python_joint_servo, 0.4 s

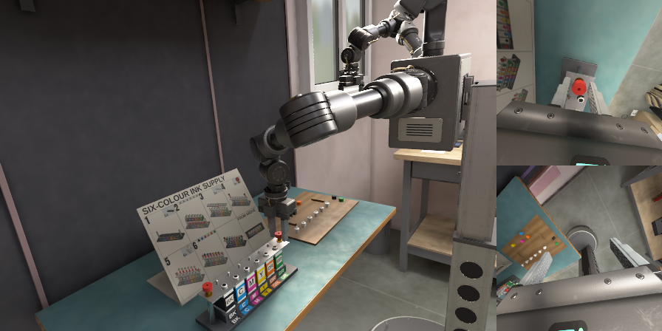R joints 144 38 -125 125 -68 34 -164, 420 -280 431, 0 -1 -100, -42 -91 0, 110. L joints 89 78 -113 114 -68 -10 30, 357 505 123, 0 0 -100, -100 7 0, 34. Torso joints 909. Base. Camera -133 1209 606, 61 -74 -28, -78 -61 -10
right.servo_j([2.514, 0.659, -2.185, 2.183, -1.189, 0.595, -2.868])
right.gripper.move(0.110)
left.servo_j([1.552, 1.358, -1.976, 1.988, -1.178, -0.173, 0.526])
left.gripper.move(0.034)
torso.move(0.909)
base.move(0.000, 0.000, 0.000)

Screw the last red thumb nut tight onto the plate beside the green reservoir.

left.servo_j([1.497, 1.360, -1.905, 1.989, -1.202, -0.179, 1.540])
